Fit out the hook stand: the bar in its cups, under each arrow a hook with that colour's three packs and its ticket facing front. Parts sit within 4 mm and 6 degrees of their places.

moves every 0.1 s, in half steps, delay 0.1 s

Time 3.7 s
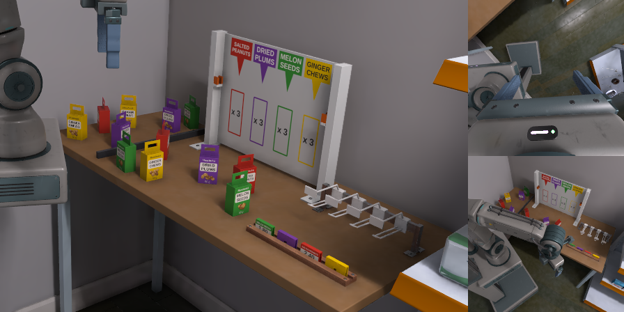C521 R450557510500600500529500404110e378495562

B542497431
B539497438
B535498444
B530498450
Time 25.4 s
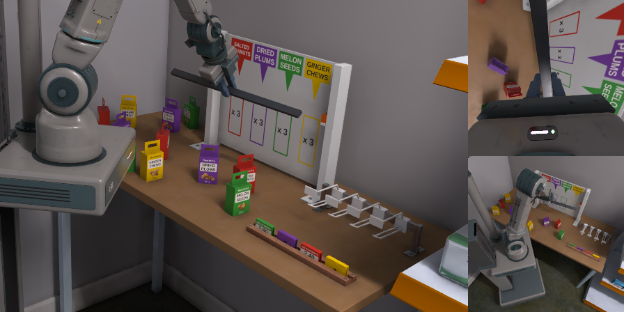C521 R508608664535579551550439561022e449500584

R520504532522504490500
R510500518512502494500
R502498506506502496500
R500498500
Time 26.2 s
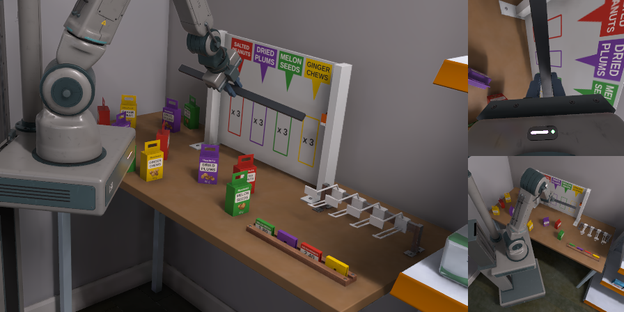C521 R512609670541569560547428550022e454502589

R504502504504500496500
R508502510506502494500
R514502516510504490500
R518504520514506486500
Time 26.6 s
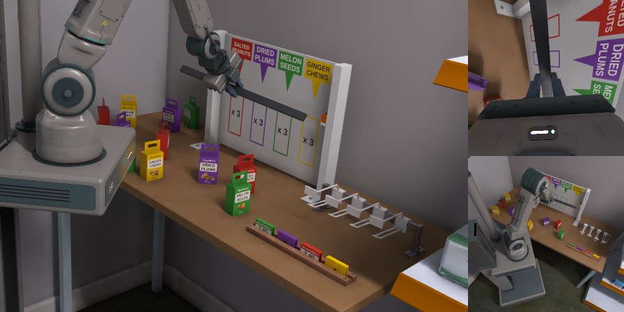C521 R513610671544565562545424547022e455503590

R522506520518506482500
R526506518522506478500e528524538
R526504514522508476500e531528544
R522502510524508474500e529530548
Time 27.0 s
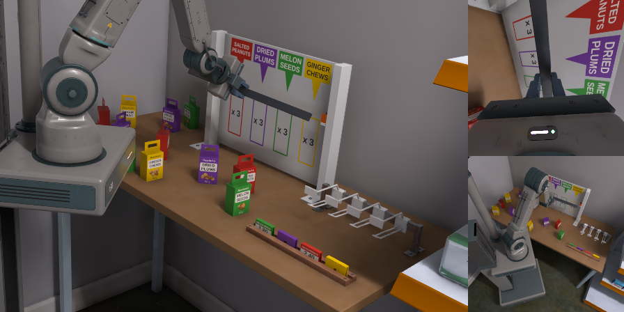C521 R518611676555549568536413534022e460507597

R520498504524508474500e529532548
R516496498524508474500e527534550
R514492494522508474500e523534550
R508492492520506474500e517534548
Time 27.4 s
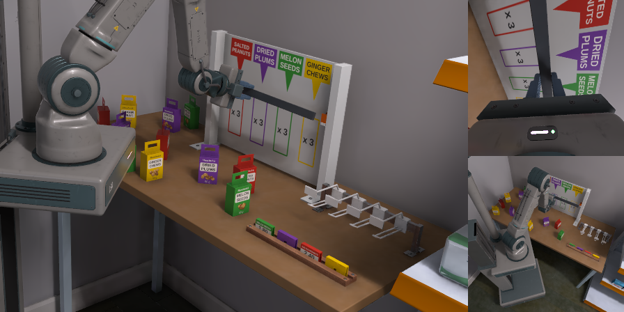C521 R523611676567522571517403515022e467515610

R504488490518506476500e511532546
R500486488516504480500e506526540
R496486488514504484500e502520532
R496490490510502488500e500516524
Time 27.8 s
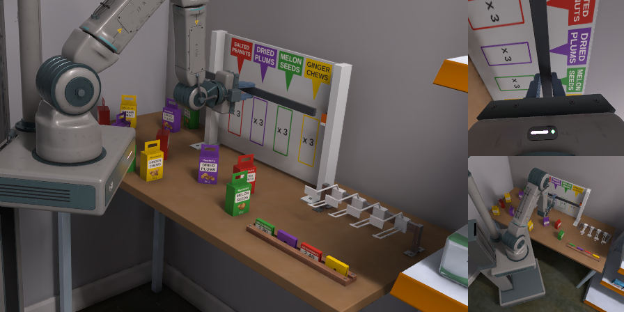C521 R523608674572504570503400503022e469521618

R498494494506502492500e500510514
hold
hold
hold
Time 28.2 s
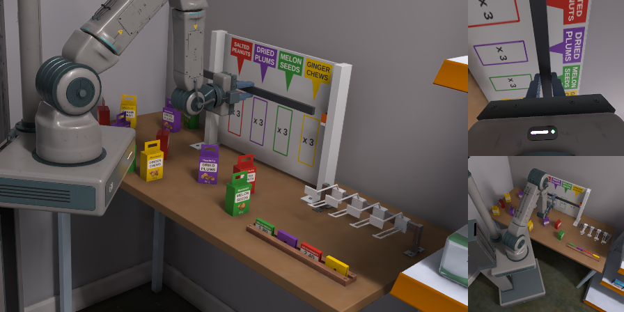C521 R523608673572500569499400500022e469522620

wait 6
R508498508
R518498516500502500500
R526500524
R530500526500504500500
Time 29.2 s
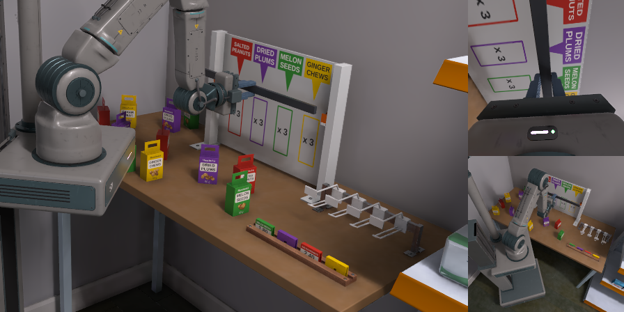C521 R525608675573500569500400500022e469523621

R528500524
R524500522
R518498518
R514498516
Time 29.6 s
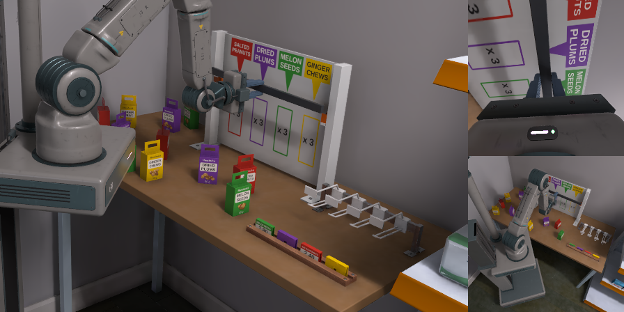C521 R531608680574500567500400500022e470524622

R512498516
R512498516
R512500512500498500500
R510500508500494500500
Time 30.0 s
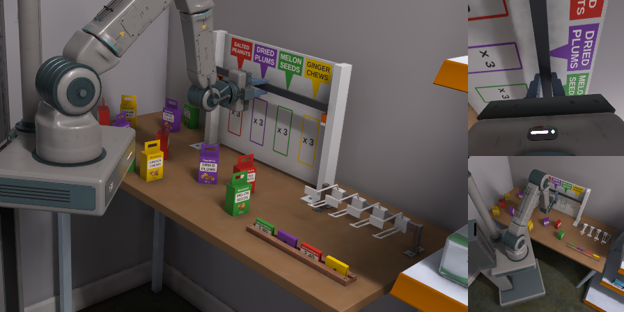C521 R534608684574500568500400500022e470525623

R506498504
hold
R500498500
hold
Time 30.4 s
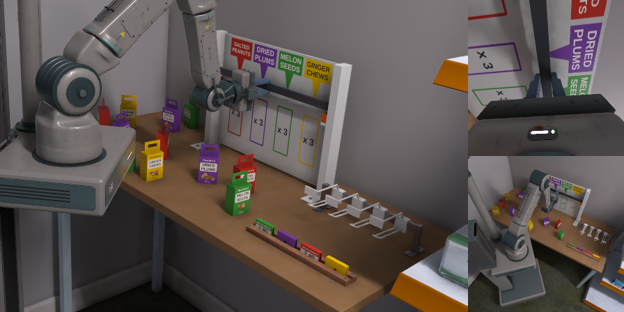C521 R535607685572500569500400500022e471525622

hold
R500502498500500498500
R500506498
R500510500
R500510500
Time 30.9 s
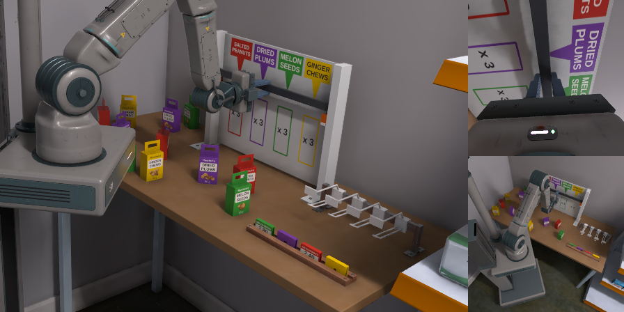C521 R535609685572500569499400501022e471526623

R498510500
R500510500
R500510500
R500510498
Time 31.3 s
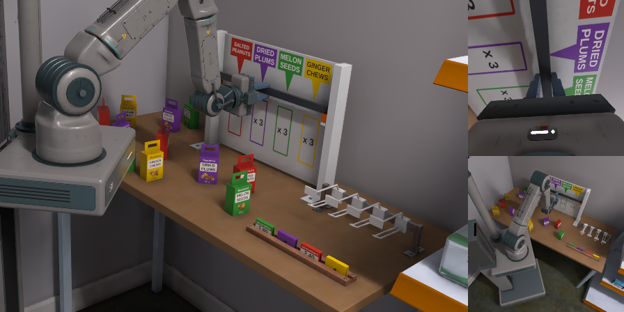C521 R535611685572500569499400500022e473528624

R498510500500500500500
R500510500
R500510500
R500512498
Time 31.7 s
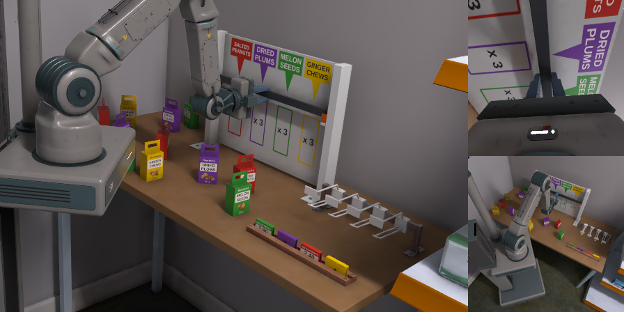C521 R535614685572500569499400501022e474531625

R500512498
R500510500
R500506500
hold
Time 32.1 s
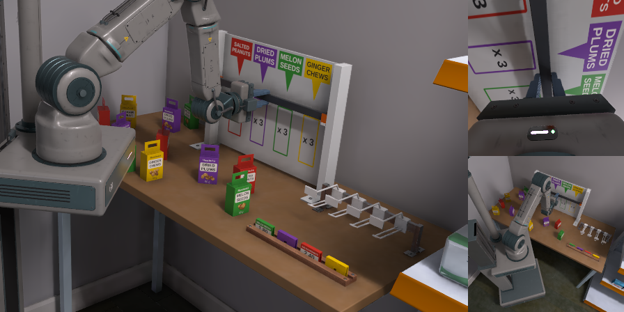C521 R536616685572500569499400500022e475532626

hold
R500500500498500500519
hold
hold
hold
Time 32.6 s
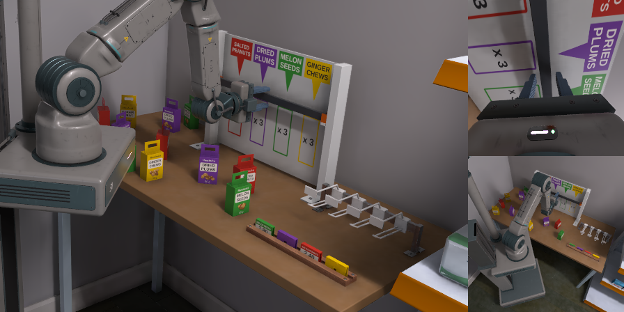C521 R536616685572500569499400501041e475532626

R498500498
hold
R500500500
hold
hold
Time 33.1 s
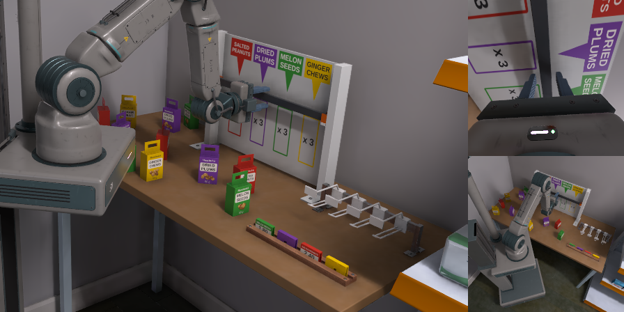C521 R535616685572500569499400501041e475532626

R492500490
R484498480502500500493
R486490464502502506500
R493482450504502516500
